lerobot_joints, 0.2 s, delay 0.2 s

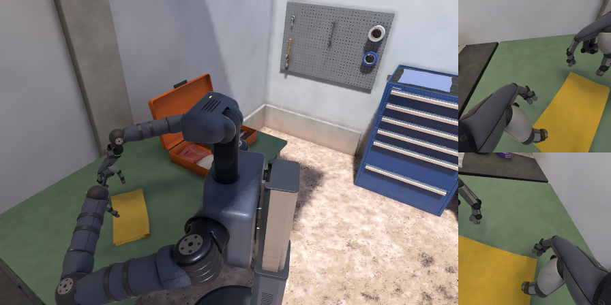R joints 86 46 -90 82 89 -64 20, 607 -223 910, -30 5 -95, 91 33 -26, 64, tips 15 8 124, 24 86 126, 6 87 125, -10 40 66, -22 39 59. L joints 72 21 -76 99 55 -76 86, 535 -46 910, -21 -38 -90, -97 -3 25, 63, tips 15 -8 125, 24 -86 125, 7 -86 126, -10 -40 66, -21 -39 59. Torso joints 651. Base. Camera -98 662 1803, 17 -80 -58, -98 -21 1
{"right_j1.pos": 86.4, "right_j2.pos": 46.1, "right_j3.pos": -89.7, "right_j4.pos": 82.2, "right_j5.pos": 88.8, "right_j6.pos": -64.3, "right_j7.pos": 19.7, "right_grip.pos": 66, "right_thumb_x.pos": 15.1, "right_thumb_y.pos": 7.8, "right_thumb_z.pos": 124.5, "right_index_x.pos": 23.6, "right_index_y.pos": 86.4, "right_index_z.pos": 125.8, "right_middle_x.pos": 6.4, "right_middle_y.pos": 86.5, "right_middle_z.pos": 125.2, "right_ring_x.pos": -9.6, "right_ring_y.pos": 40.4, "right_ring_z.pos": 66.1, "right_little_x.pos": -21.5, "right_little_y.pos": 39.0, "right_little_z.pos": 59.4, "left_j1.pos": 71.9, "left_j2.pos": 21.5, "left_j3.pos": -75.5, "left_j4.pos": 98.9, "left_j5.pos": 55.3, "left_j6.pos": -76.3, "left_j7.pos": 86.3, "left_grip.pos": 66, "left_thumb_x.pos": 15.0, "left_thumb_y.pos": -8.1, "left_thumb_z.pos": 124.7, "left_index_x.pos": 23.7, "left_index_y.pos": -86.1, "left_index_z.pos": 125.3, "left_middle_x.pos": 6.7, "left_middle_y.pos": -86.3, "left_middle_z.pos": 125.6, "left_ring_x.pos": -9.6, "left_ring_y.pos": -40.5, "left_ring_z.pos": 65.6, "left_little_x.pos": -21.2, "left_little_y.pos": -38.7, "left_little_z.pos": 59.3, "t1.pos": 650.8, "forward.pos": 0.0, "left.pos": 0.0, "turn_left.pos": 0.0}

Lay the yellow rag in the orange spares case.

{"right_j1.pos": 87.0, "right_j2.pos": 51.5, "right_j3.pos": -91.5, "right_j4.pos": 95.8, "right_j5.pos": 77.3, "right_j6.pos": -62.5, "right_j7.pos": 41.0, "right_grip.pos": 68, "right_thumb_x.pos": 15.2, "right_thumb_y.pos": 6.7, "right_thumb_z.pos": 124.4, "right_index_x.pos": 23.6, "right_index_y.pos": 87.1, "right_index_z.pos": 125.7, "right_middle_x.pos": 6.4, "right_middle_y.pos": 87.3, "right_middle_z.pos": 125.2, "right_ring_x.pos": -9.6, "right_ring_y.pos": 40.4, "right_ring_z.pos": 65.7, "right_little_x.pos": -21.1, "right_little_y.pos": 38.9, "right_little_z.pos": 59.1, "left_j1.pos": 70.4, "left_j2.pos": 22.1, "left_j3.pos": -74.4, "left_j4.pos": 95.8, "left_j5.pos": 58.7, "left_j6.pos": -67.2, "left_j7.pos": 72.3, "left_grip.pos": 68, "left_thumb_x.pos": 15.1, "left_thumb_y.pos": -7.1, "left_thumb_z.pos": 124.6, "left_index_x.pos": 23.7, "left_index_y.pos": -86.7, "left_index_z.pos": 125.2, "left_middle_x.pos": 6.6, "left_middle_y.pos": -87.1, "left_middle_z.pos": 125.6, "left_ring_x.pos": -9.7, "left_ring_y.pos": -40.6, "left_ring_z.pos": 65.6, "left_little_x.pos": -21.0, "left_little_y.pos": -38.8, "left_little_z.pos": 59.3, "t1.pos": 650.7, "forward.pos": 0.0, "left.pos": 0.0, "turn_left.pos": 0.0}
